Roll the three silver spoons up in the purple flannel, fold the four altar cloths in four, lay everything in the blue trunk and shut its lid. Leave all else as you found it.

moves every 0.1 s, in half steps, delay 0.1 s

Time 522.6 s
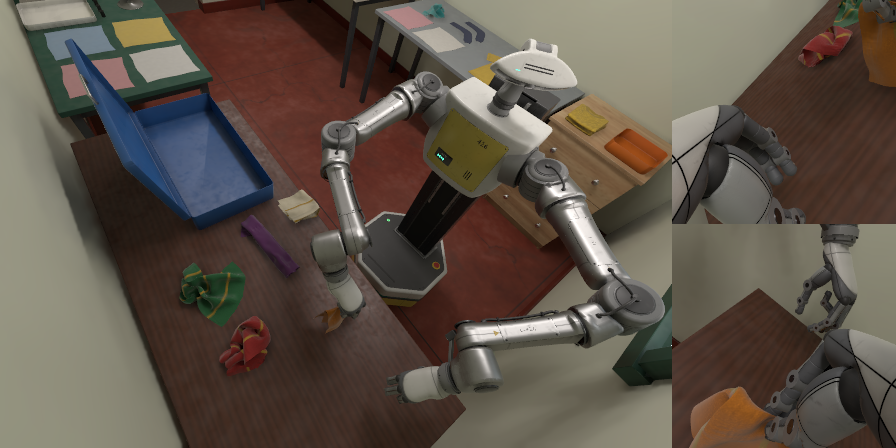C557 R535711314500600499561500421000t516537635i526551634m508555636r489547560e522656420 L572718266500600500597500524031t515473634i526426635m507425635r489457572e677640300

Rt502518494
Rt502518494
Rt502518494
Rt502518494
Rt502518494
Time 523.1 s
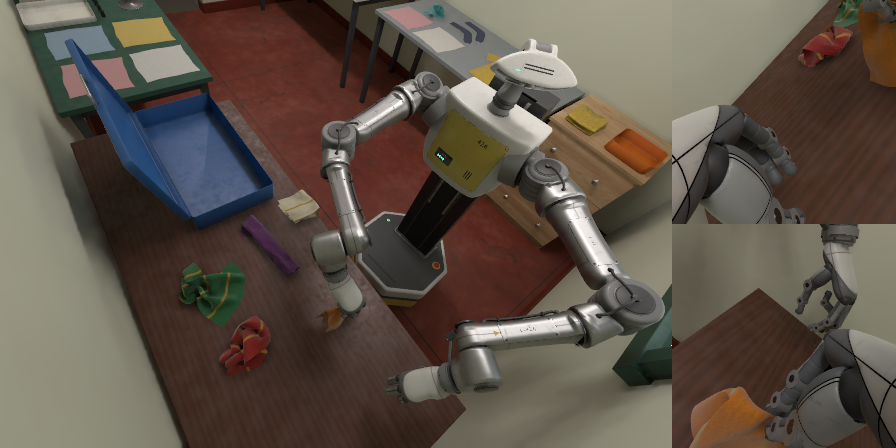C557 R535711314500600499561500421000t516537635i526551634m508555636r489547560e522656420 L572718266500600500597500524031t515473634i526426635m507425635r489457572e677640300

R499494514498508499500t502518494e490496510
R497490533498520499500t502518494e467486535
R494488546498526499500t502518494
R494488549498528499500t502518494
R494490546498528499500t502518494
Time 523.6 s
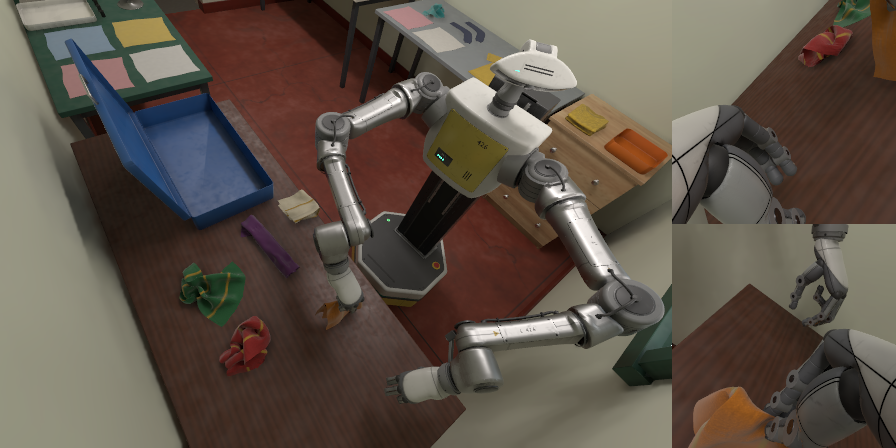C557 R534710320500600498549499413000t516537635i526551634m508555636r489547560e514652431 L572718266500600500597500524031t515473634i526426635m507425635r489457572e677640300

R494492543498528499500t502518494
R492492542498528499500t502518494
R489492543498528499500t502518494
R488492544498528499500t502518494
R487492546498528499500t502518494
